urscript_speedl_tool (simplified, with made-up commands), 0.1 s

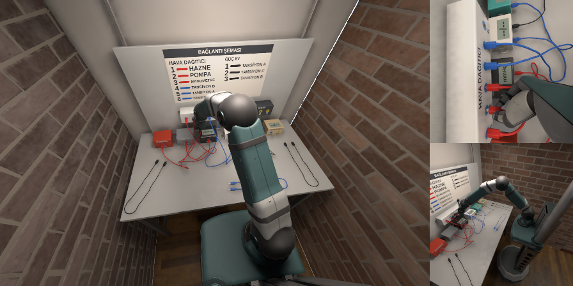R -128 609 699, -63 42 66, 48 87 -9, 0, tips 13 35 124, 16 57 126, 7 45 63. Base. Head -7 50. Camera 811, 0 77 64, 100 0 0

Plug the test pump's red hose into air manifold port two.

speedl(in_tool([0.013, -0.017, 0.017, 0.00, 0.00, 0.00]), a=5)
rq_move(255)
set_thumb([0.000, 0.000, 0.000])
set_index([0.006, -0.009, -0.006])
set_middle([0.000, 0.000, 0.000])
set_base([0.000, 0.000, 0.00])
set_head([0.00, 0.00])
